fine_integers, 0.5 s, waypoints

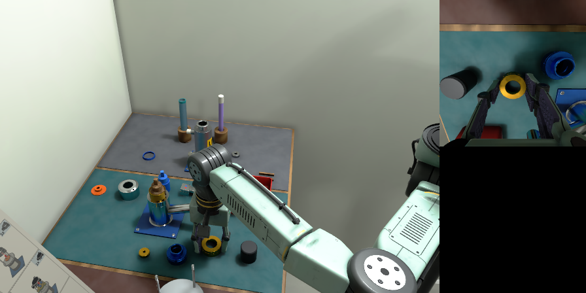R 666 204 846, 0 0 -100, 97 23 0, 48. Camera 414 727 1583, 32 -73 -61, -92 -40 0
66645,20404,84569,19525,24597,-25,4764

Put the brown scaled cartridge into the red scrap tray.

66686,20417,87077,19514,24610,-37,5746
